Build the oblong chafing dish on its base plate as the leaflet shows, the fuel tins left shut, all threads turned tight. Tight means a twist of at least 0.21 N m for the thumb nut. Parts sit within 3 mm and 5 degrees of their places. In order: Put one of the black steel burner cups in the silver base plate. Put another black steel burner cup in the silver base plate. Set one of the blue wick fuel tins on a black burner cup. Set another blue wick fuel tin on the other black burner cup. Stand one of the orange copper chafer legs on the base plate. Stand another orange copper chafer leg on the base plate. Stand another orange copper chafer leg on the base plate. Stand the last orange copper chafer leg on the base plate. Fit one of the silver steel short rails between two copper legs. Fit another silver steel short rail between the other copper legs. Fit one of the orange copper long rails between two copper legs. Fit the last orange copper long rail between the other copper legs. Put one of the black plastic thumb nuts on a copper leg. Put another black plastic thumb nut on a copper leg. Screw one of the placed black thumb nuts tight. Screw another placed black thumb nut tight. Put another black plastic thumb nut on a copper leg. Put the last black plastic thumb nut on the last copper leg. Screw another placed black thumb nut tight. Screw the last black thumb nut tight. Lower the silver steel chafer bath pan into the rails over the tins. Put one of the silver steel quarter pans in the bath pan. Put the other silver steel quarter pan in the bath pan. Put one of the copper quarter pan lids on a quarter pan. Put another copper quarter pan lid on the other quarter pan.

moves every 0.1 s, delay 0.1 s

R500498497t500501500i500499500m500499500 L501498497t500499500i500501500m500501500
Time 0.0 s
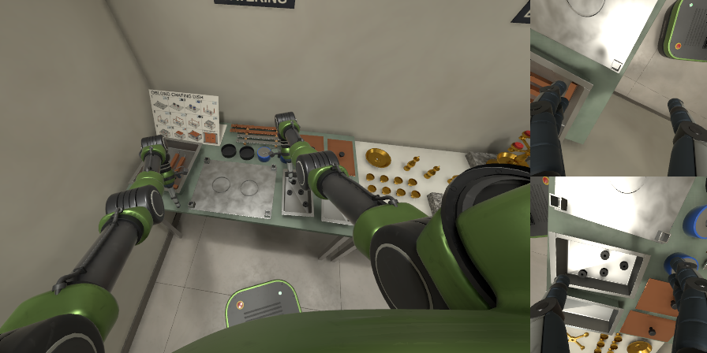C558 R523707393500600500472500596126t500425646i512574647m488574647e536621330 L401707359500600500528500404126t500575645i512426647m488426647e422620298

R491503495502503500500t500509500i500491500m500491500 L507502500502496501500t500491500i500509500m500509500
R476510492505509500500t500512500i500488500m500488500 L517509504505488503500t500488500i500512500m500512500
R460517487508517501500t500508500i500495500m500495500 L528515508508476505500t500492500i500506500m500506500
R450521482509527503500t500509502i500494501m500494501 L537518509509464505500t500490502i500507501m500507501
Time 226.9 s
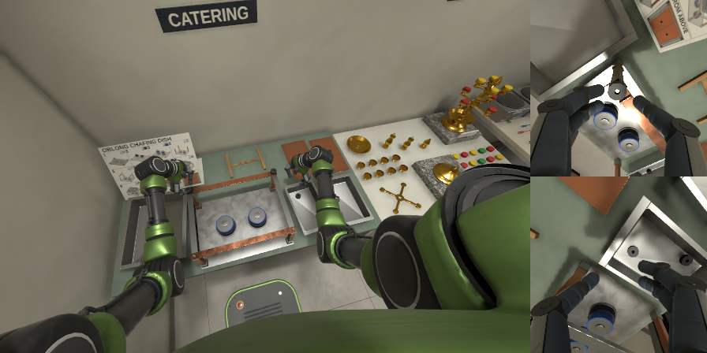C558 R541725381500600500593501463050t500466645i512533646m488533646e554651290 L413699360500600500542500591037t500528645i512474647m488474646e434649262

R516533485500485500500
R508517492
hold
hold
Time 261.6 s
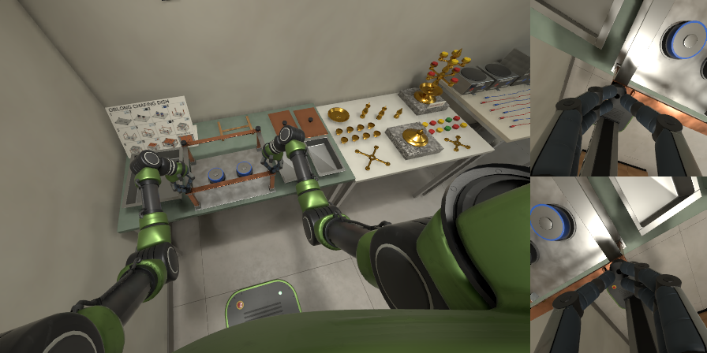C558 R507701388501600501600499506005t500488646i512511647m488510647e543644304 L412701361500600498565502576005t500511646i512490647m488487648e432647267

R500498499499424501500 L500499501502424500500m500503499
R500500498499434501500 L500500502502435500500
R499504498499456501500 L500505502503457500500
R499508498499486501500 L501508500502486500500
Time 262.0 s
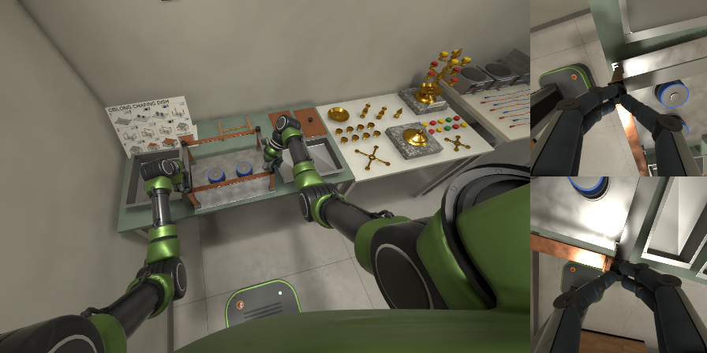C558 R507702388500600501569500572004t500489645i512509646m488510647e539636316 L412701361501600499496501600004t500511646i512490647m488489647e437650260

R500507498500521500500 L502507498501520500500m500501500
R500507499500548500500 L502507498500548500500
R500507500500566500500 L502506499500566500500i500499500
R500507501499575501500m500499500 L502506499500575499500
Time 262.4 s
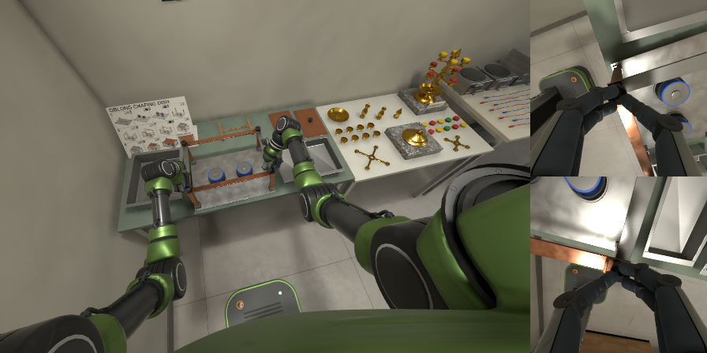C558 R506702390500600501590499544004t500489645i512509646m488510646e540640313 L412702362499600499531501595003t500512646i512491646m488492646e434649264

R500506500500580501500 L502506499500579499500t500499499i500498501m500498501
R500506500500581501500 L502505499500581498500i500498501
R500506499500580501500 L502505499500580498500
R500505500501575501500t500499501 L502504498500575498500i500497501m500497501
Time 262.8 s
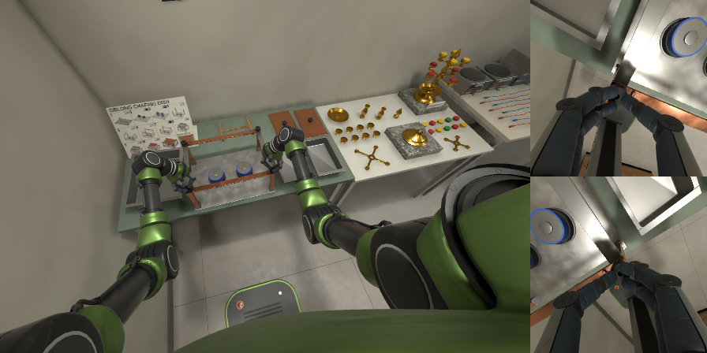C558 R507702390501600499586499450003t500489645i512509646m488510646e542647300 L412702362498600500596502528003t500512646i512491646m488492646e428643275

R499501500502554501500t500499502 L502499498500555497500m500497502
R499497500502527501500 L502495499500528497500i500497502m500496502
R499496499501490501500m500500501 L501494500500491498500i500497502
R500496498500459501500 L501495500500459499500
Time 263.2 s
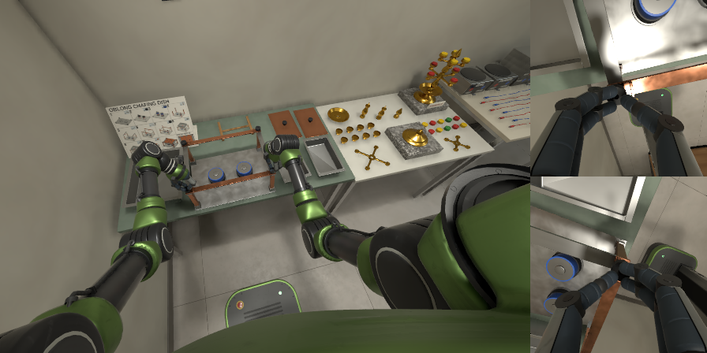C558 R507701389501600500573499431002t500490646i512509646m488510647e543650293 L412701360499600500600501504005t500511645i512488647m488489647e426639280

R500497497500438501500t500497501 L501496499500437499500i500501500m500500499
R500497497501427501500 L501497499500427499500m500501499
R499498497501422502500m500500499 L501498499501423499500i500502499
R499498499501421502500t500500499 L501498500501422500500m500501500
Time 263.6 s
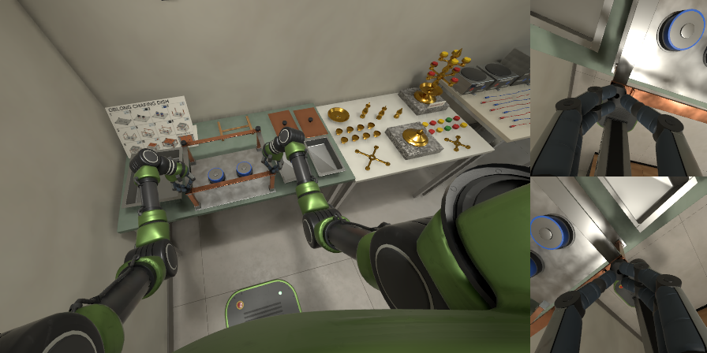C558 R507701388501600500600499493005t500488646i512509646m488510647e543646302 L412701361500600499574501567004t500511645i512489647m488489646e431646269

R499498499500422502500 L500499501501423500500
R500498499499425501500t500501499 L500499501502426500500
R500501498499443501500 L500502501502443500500
R500506497499466501500 L501507501502466500500
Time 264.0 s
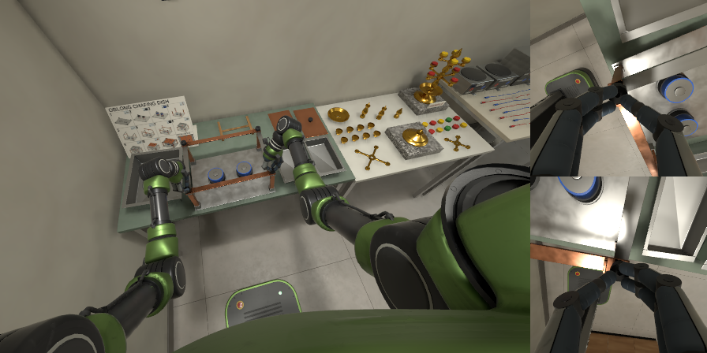C558 R507701388500600501573499568004t500489645i512509646m488510646e539636315 L412701360500600499503501600004t500511645i512490647m488490647e436650260

R500507497499501501500 L501508500502500500500
R500506499500533500500 L502506498501532500500
R500506500500557500500 L502506498500557500500
R500506501500571500500t500499501i500501501m500500501 L502505499500571500500
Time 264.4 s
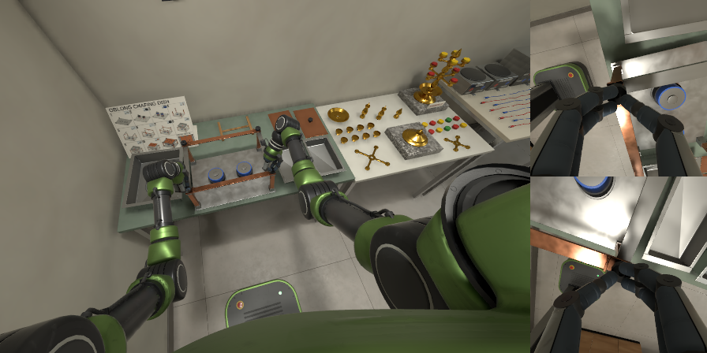C558 R506702389500600501584500554003t500490645i512509646m488510646e540638315 L412702362500600499520501598003t500512646i512491646m488492645e435650263

R500506501500577500500 L502505500500577499500
R500506500500580501500t500498502 L502505500501580498500m500497502
R500506500500580501500 L502505499501581498500i500498502
R500506500500580501500 L501505499501580498500m500496502
